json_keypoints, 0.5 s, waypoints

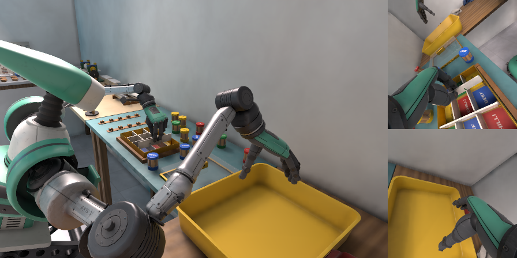R 550 -471 189, 0 0 -100, 87 -50 0, 96, tips 15 -12 123, 21 106 124, 4 106 125, -13 107 122, -28 104 102. L 528 98 58, 3 -7 -100, -12 99 -7, 0, tips 15 -38 124, 24 -51 125, 7 -52 125, -10 -43 56, -22 -42 51. Base. Camera 81 -819 541, 53 75 -39, 83 -56 4
{"right": {"points": [550.0, -470.9, 309.4, 499.9, -442.3, 189.3, 600.7, -499.7, 189.5], "thumb": [15.0, -12.0, 123.1], "index": [21.1, 105.7, 124.2], "middle": [4.0, 106.3, 125.3], "ring": [-12.5, 106.7, 121.6], "little": [-28.1, 104.4, 102.2]}, "left": {"points": [524.9, 106.9, 177.8, 527.0, 108.2, 57.4, 529.3, 88.4, 58.9], "thumb": [14.9, -38.4, 124.4], "index": [23.9, -51.4, 125.4], "middle": [6.8, -52.2, 125.1], "ring": [-9.8, -43.0, 55.6], "little": [-21.9, -41.6, 51.2]}, "base": [0.0, 0.0, 0.000]}

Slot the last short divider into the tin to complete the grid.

{"right": {"points": [550.0, -470.9, 309.3, 499.9, -442.2, 189.2, 600.7, -499.7, 189.4]}, "left": {"points": [525.1, 107.7, 168.9, 526.9, 109.1, 48.5, 529.2, 89.3, 49.9], "thumb": [16.2, -49.8, 120.3], "index": [22.2, -45.1, 123.0], "middle": [6.0, -46.4, 122.2], "ring": [-9.9, -43.2, 55.3], "little": [-21.4, -41.1, 51.6]}}
